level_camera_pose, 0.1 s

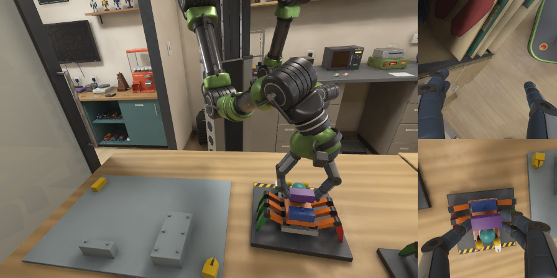R 176 334 336, -14 98 -13, -97 -11 23, 44, tips 0 -32 145, 12 29 146, -12 28 146. L 474 514 803, 19 91 -38, -40 42 81, 126, tips 0 75 145, 12 -74 147, -12 -74 147. Base. Camera 1312, -4 48 87, 100 8 0
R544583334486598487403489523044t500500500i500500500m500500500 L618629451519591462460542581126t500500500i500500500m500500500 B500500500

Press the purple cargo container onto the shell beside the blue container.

R544589334486598487403489523029t500525492i500483495m500482495
